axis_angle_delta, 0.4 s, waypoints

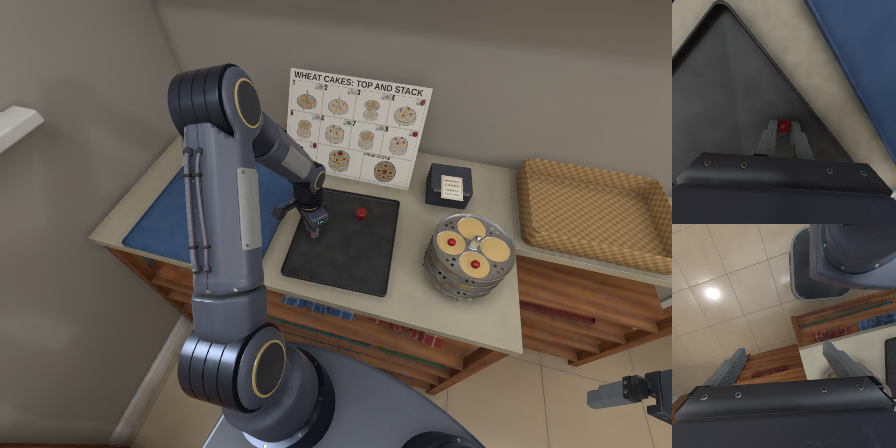R 243 -314 266, 0 0 -100, 0 100 0, 110. L 453 322 18, 0 0 -100, 52 85 0, 19. Base. Head 27 54. Camera 37 33 740, 52 27 -81, 45 -89 0

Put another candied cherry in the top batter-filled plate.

right position: 0.0 0.0 0.0; rotation: 0.12 -0.99 -0.02 0.1
left position: 0.3 -0.6 0.8; rotation: -0.68 -0.73 -0.01 0.5; gripper: 1.6
